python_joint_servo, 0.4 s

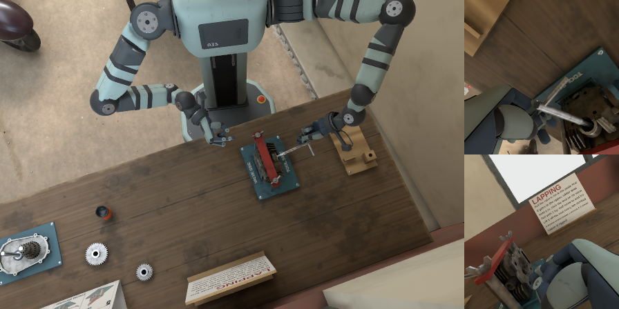R joints 49 45 58 131 -67 25 -70, 378 -15 101, 28 95 -17, 96 -29 -1, 0, tips 17 37 67, 15 40 104, 5 37 62, -8 34 55. L joints 134 56 22 112 23 -39 81, 429 196 132, 18 -94 -28, 35 -21 91, 0, tips 12 -52 97, 19 -36 103, 4 -25 95, -9 -37 47. Torso joints 771. Base. Camera 834 -45 1335, -31 2 -95, 13 99 -2
right.servo_j([0.860, 0.782, 1.006, 2.287, -1.170, 0.434, -1.221])
right.gripper.move(0.000)
right.move_thumb(0.017, 0.037, 0.067)
right.move_index(0.015, 0.040, 0.104)
right.move_middle(0.005, 0.037, 0.062)
right.move_ring(-0.008, 0.034, 0.055)
left.servo_j([2.332, 0.972, 0.390, 1.950, 0.410, -0.678, 1.417])
left.gripper.move(0.000)
left.move_thumb(0.012, -0.052, 0.097)
left.move_index(0.019, -0.036, 0.103)
left.move_middle(0.004, -0.025, 0.095)
left.move_ring(-0.009, -0.037, 0.047)
torso.move(0.771)
base.move(0.000, 0.000, 0.000)

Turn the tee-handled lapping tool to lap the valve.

right.servo_j([0.860, 0.778, 1.008, 2.283, -1.170, 0.439, -1.221])
right.move_thumb(0.018, 0.037, 0.068)
left.servo_j([2.449, 1.289, 0.176, 2.216, 0.211, 0.007, 0.475])
left.move_thumb(0.019, -0.072, 0.082)
left.move_index(0.014, -0.021, 0.094)
left.move_middle(0.003, -0.023, 0.094)
left.move_ring(-0.009, -0.036, 0.047)
